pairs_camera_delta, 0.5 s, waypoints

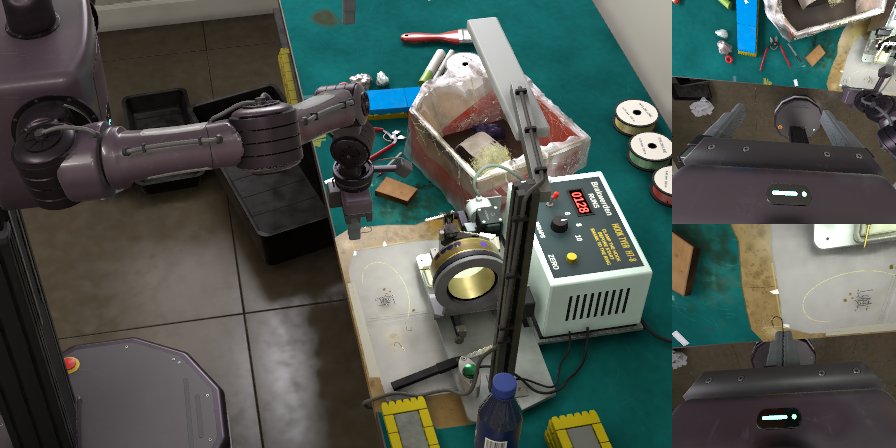R 32 13 2002, 2 72 70, 16 69 -71, 1. L 12 -396 1963, 2 72 70, 16 68 -71, 110. Camera 1454, -2 -72 -70

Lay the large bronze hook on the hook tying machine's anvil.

R: position x=+94 y=-16 z=-98 rotation rx=-0.5 ry=-0.4 rz=-0.5 grip=-1 | L: position x=+0 y=+0 z=-1 rotation rx=+0.1 ry=+0.0 rz=+0.0
